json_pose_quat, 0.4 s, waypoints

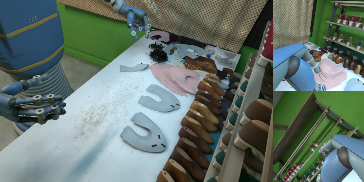R 624 -322 346, 42 91 2, 89 -42 20, 154, tips 26 -17 196, 37 167 199, 7 168 200, -22 168 194. L 608 406 230, 57 -35 -74, -57 -82 -6, 27, tips 26 -38 198, 28 -111 200, 11 -70 119, -19 -65 106. Camera 1125 -634 916, -30 63 -72, 85 52 11
{"right": {"position": [0.624, -0.322, 0.346], "rotation": [0.319, -0.550, -0.435, -0.637], "gripper": 0.154, "thumb": [0.026, -0.017, 0.196], "index": [0.037, 0.167, 0.199], "middle": [0.007, 0.168, 0.200], "ring": [-0.022, 0.168, 0.194]}, "left": {"position": [0.608, 0.406, 0.230], "rotation": [0.080, 0.886, -0.293, 0.350], "gripper": 0.027, "thumb": [0.026, -0.038, 0.198], "index": [0.028, -0.111, 0.200], "middle": [0.011, -0.070, 0.119], "ring": [-0.019, -0.065, 0.106]}}

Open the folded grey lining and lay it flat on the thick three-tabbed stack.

{"left": {"position": [0.543, 0.414, 0.134], "rotation": [0.049, 0.878, -0.454, 0.146], "index": [0.027, -0.112, 0.200], "middle": [0.011, -0.070, 0.120]}}
